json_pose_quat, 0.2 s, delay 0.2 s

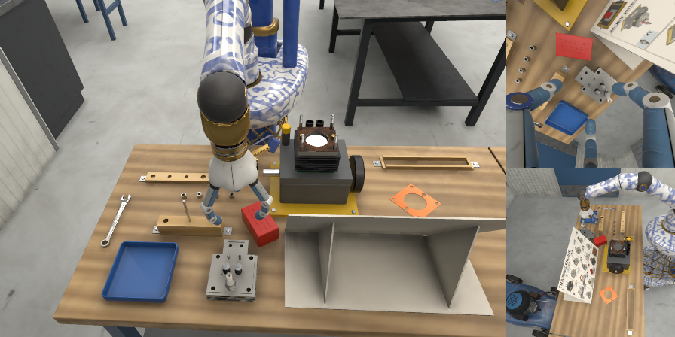R 630 179 930, 0 1 -100, 94 34 1, 82, tips 0 -55 147, 39 22 146, -40 23 147. Base. Camera 1024 341 1450, -68 -22 -70, -26 96 -4
{"arm": {"position": [0.630, 0.179, 0.930], "rotation": [0.004, -0.573, -0.819, -0.006], "gripper": 0.082, "thumb": [0.000, -0.055, 0.147], "index": [0.039, 0.022, 0.146], "middle": [-0.040, 0.023, 0.147]}, "base": [0.000, 0.000, 0.000]}

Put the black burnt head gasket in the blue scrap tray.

{"arm": {"position": [0.605, 0.191, 0.954], "rotation": [0.003, -0.518, -0.856, -0.007], "gripper": 0.050, "thumb": [0.000, -0.039, 0.140], "index": [0.025, 0.014, 0.132], "middle": [-0.027, 0.015, 0.133]}}
